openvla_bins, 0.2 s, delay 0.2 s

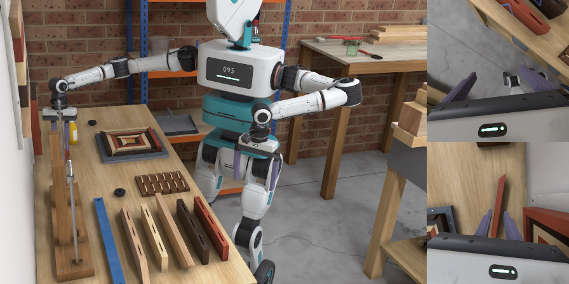R -633 22 1959, -3 97 26, -99 -1 -12, 34. L 144 140 1676, -6 91 42, -88 -24 40, 128. Base. Camera 957, 6 -91 -42

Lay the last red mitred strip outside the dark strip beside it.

128 142 132 128 128 128 67 128 128 128 128 128 128 255 128 128 128
